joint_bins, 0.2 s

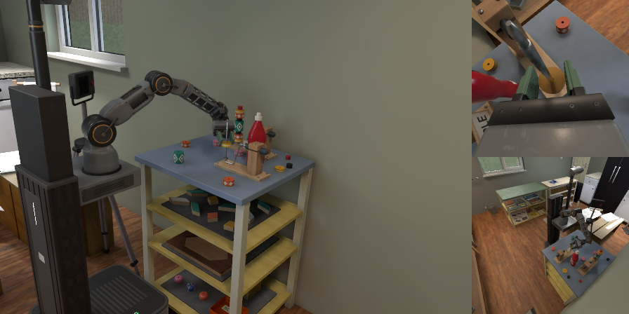R joints 17 49 73 -55 86 -55, 510 -296 1031, -47 -72 -51, -84 55 1, 45. Torso joints 532. Base. Camera -695 -1289 1527, 74 58 -35, 63 -78 6

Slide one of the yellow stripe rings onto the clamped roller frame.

128 137 129 127 122 137 98 128 128 128 128
